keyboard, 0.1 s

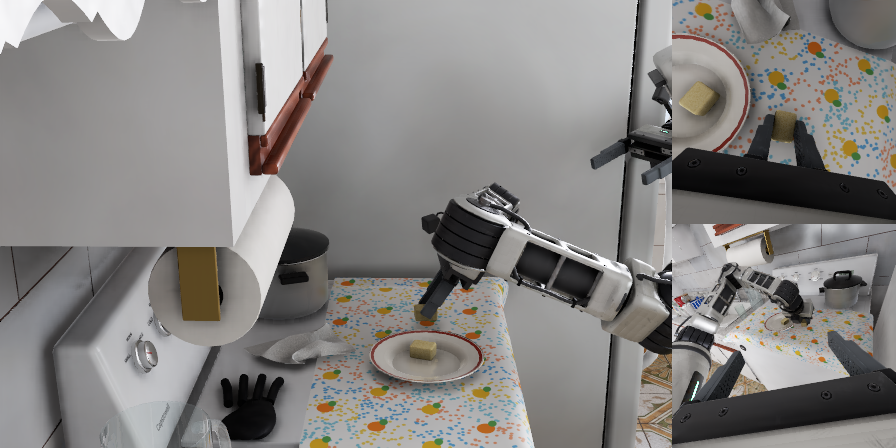R 487 449 1563, -84 28 -46, -48 1 88, 110. L 141 652 1455, -53 85 0, 0 0 100, 27. Camera 694, -1 33 95, 100 2 0

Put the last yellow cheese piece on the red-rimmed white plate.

L> a2 r12 s18 e3 x4
